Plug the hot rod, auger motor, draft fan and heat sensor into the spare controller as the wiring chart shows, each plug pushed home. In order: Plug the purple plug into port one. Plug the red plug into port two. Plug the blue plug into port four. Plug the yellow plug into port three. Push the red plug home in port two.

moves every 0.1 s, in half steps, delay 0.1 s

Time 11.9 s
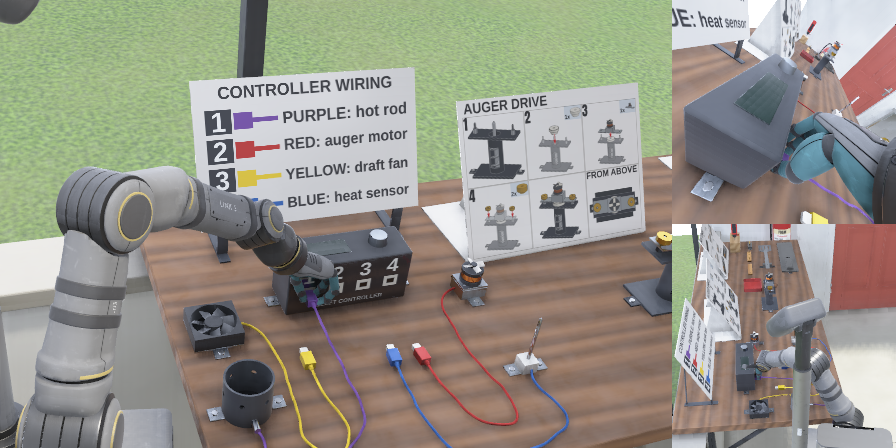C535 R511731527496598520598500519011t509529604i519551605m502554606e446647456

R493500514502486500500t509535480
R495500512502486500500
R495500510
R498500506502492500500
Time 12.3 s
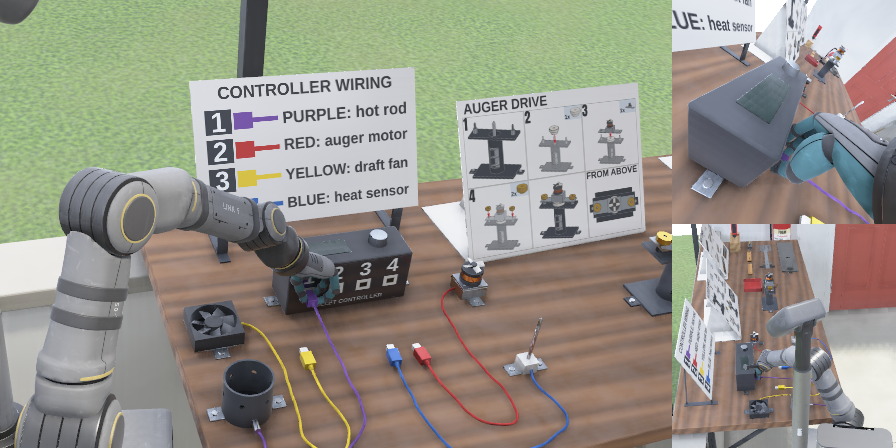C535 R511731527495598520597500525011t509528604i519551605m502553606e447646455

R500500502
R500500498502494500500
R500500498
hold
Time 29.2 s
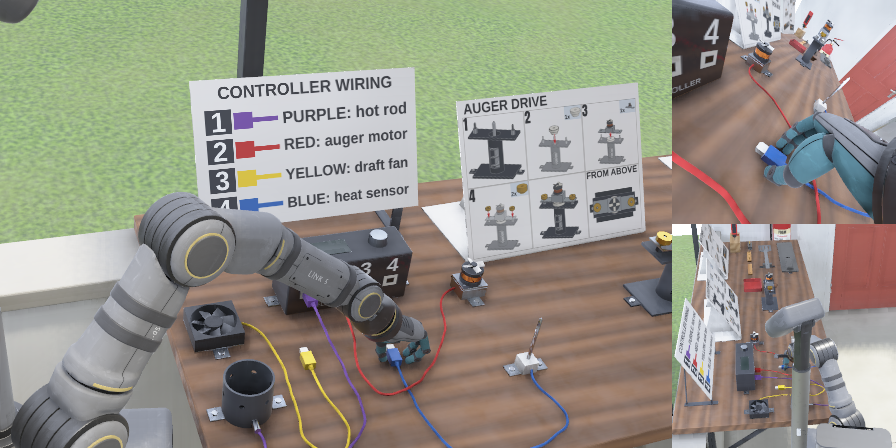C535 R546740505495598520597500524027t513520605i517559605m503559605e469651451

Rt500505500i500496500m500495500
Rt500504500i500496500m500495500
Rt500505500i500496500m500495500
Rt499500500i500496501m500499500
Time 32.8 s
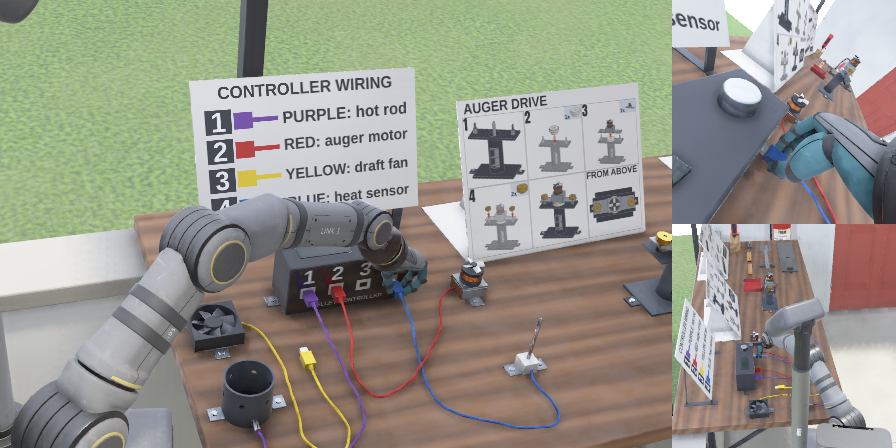C535 R548731536493598520594500535013t512527604i518552605m504552606e473663463

R498498504t504526489i499484494m500490496
R496498506502502500500t506536480i499477489m501486493
R493500510502504500500t506537480
R491500513500508500500t507537479i499477489m501485493
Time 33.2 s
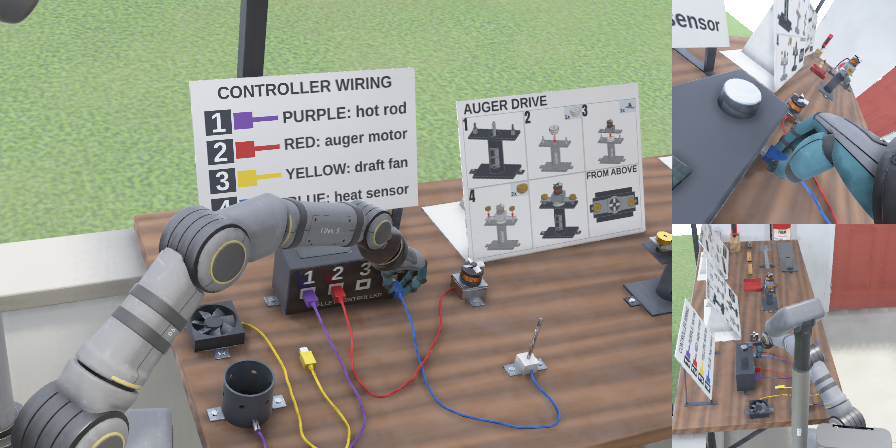C535 R548731537493598520594500534012t512528604i516552605m504552605e473663464

R489500515500512500500
R487500515500514500500m499485493
R485500519502514500500
R483500521502512500500
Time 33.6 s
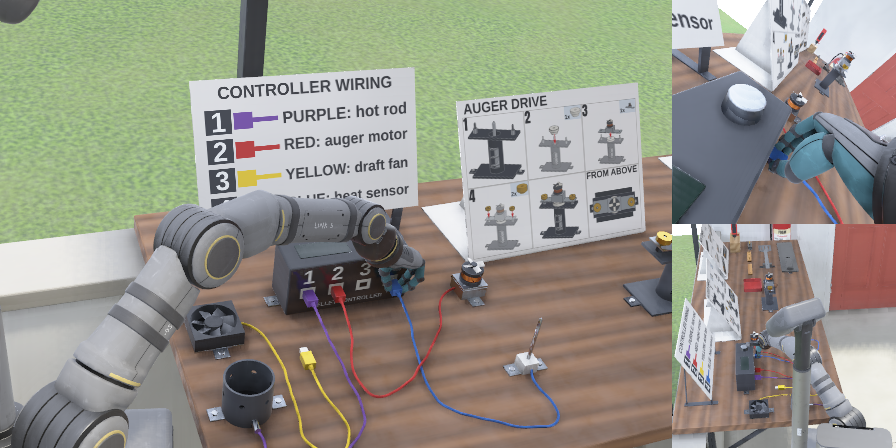C535 R547731538494598520596500528012t511528604i518551605m504552606e471664466

R485500523502510500500
R485502523
R487502519500504500500
Rt508536480
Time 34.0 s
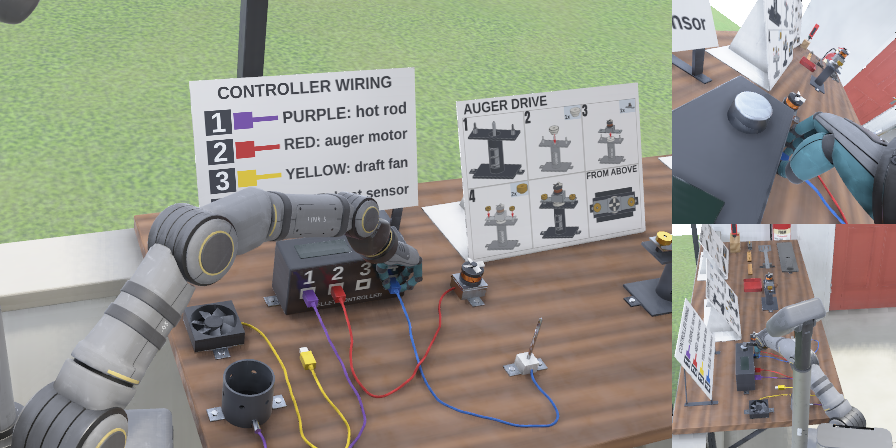C535 R546731539496598521598499522011t509529604i518552605m502553606e469666468

R487502517500496500500
R489502515502490500500
R491502513502486502500
R491502511502488502500
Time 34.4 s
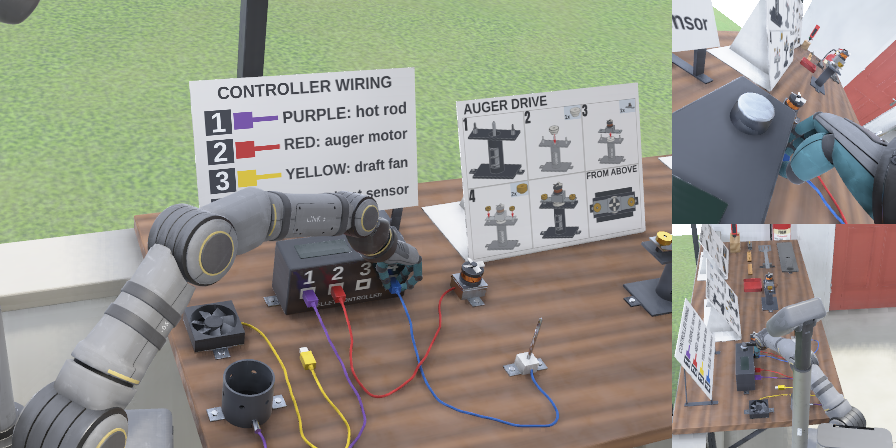C535 R546731540496598520597499524011t507529603i518552605m502554606e469666468

R493502510502490502500
R496502506502492500500
R498500504
R498500500502494500500
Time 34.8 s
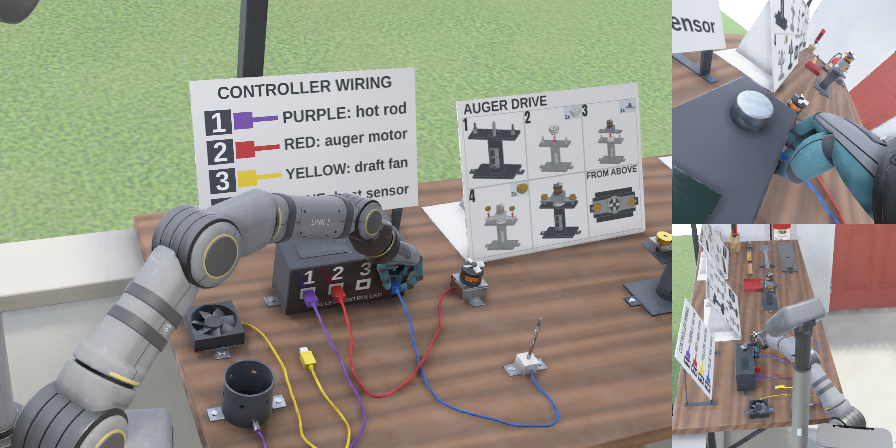C535 R546731539495598520596499528011t509528604i518552605m502553606e471665467

R498500500
hold
hold
hold
R500498498500500500500
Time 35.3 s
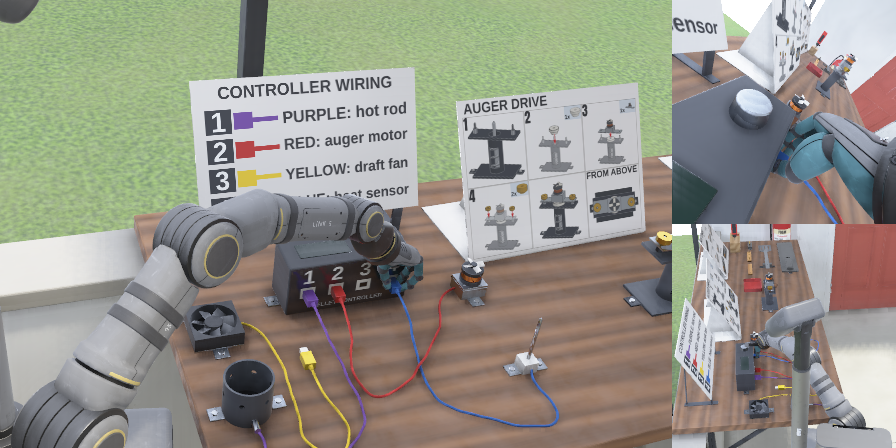C535 R546731539495598520595499530012t510528604i518552605m502553606e471664466

hold
hold
Rt506536479m502485493
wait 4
Rt503527488i499483493m501489496
R500498500t501508498i500495499m500497499
R498500502t500499500i500501500m500501500
Rt500499500i499501500m500501500
R498500502t500499500i499502500m500502500
Rt500498500i500502500m500502500
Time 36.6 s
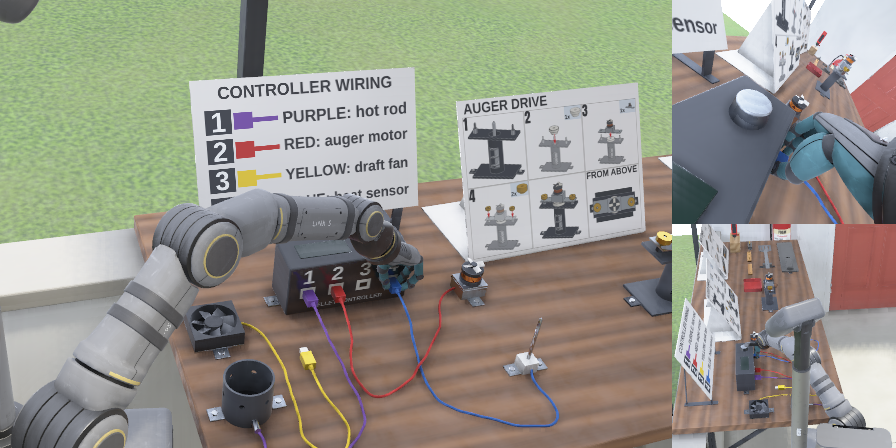C535 R546731539495598520595499530016t510526604i518554605m503555606e471664466

Rt501493499i500506499m500506499
Rt502493500i500507500
R502498498500500502500t502495500i500505500m500503499
Rt502498501i500500501
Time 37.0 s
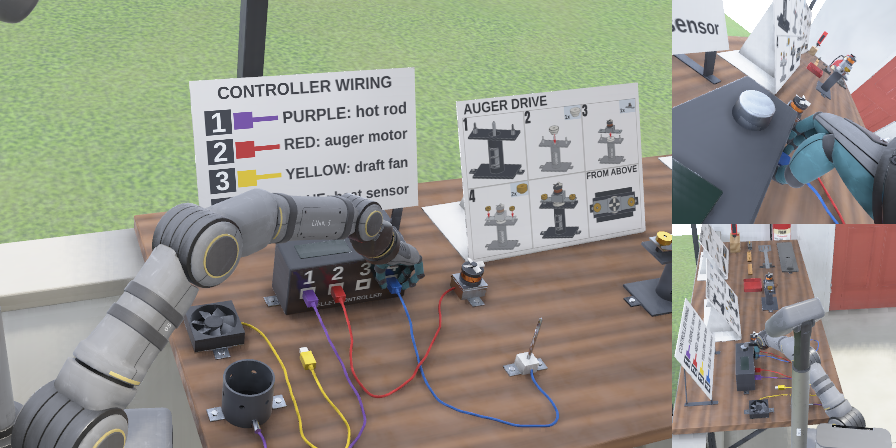C535 R546731540495598520595499530028t511520604i518560605m503560605e471665466

Ri500499500
Rt501500500
R500496496
R500484492
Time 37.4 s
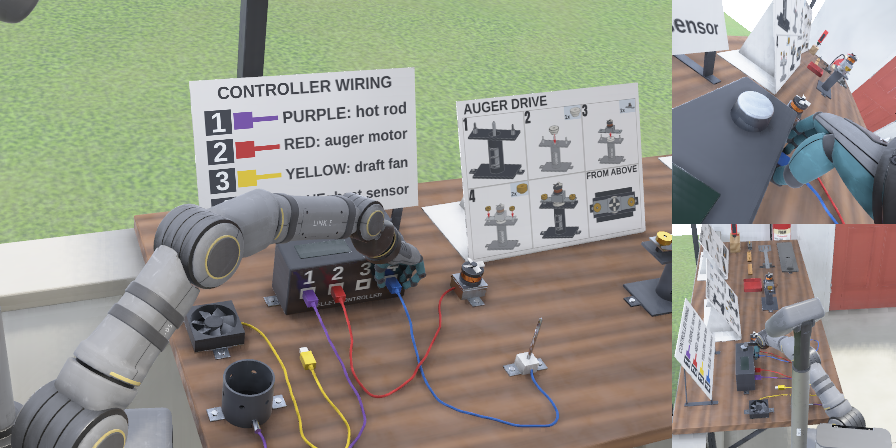C535 R546731540494598520595500530028t512519605i518560605m503560605e471665466

R501470486
R495464476
R484468463500498500500
R461482444
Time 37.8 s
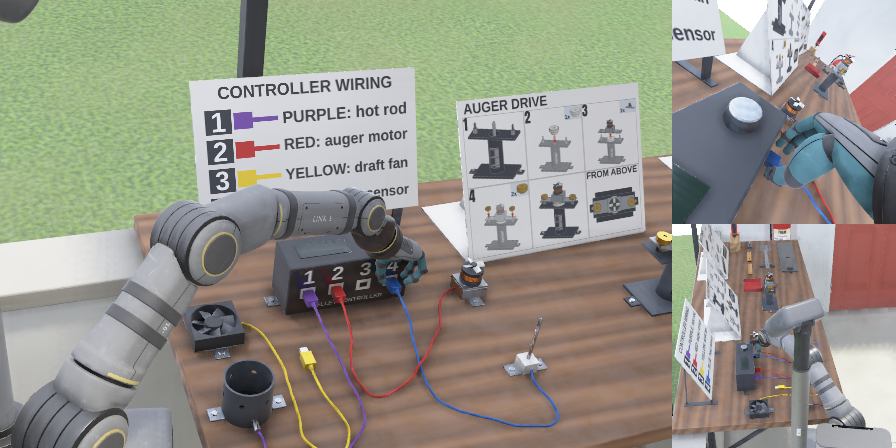C535 R545726536494598520595500530028t512519604i518560605m503560605e470660463

R440494424
R425502407
R416508397
R412510395
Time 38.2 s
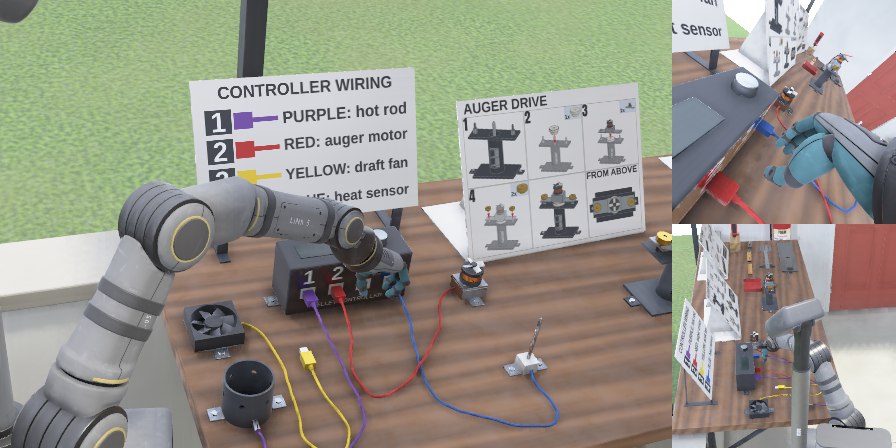C535 R534726522494598521595499531028t512519604i518560605m503560605e460648453

R410514394498498502500
R414518397
R420524403
R437524422
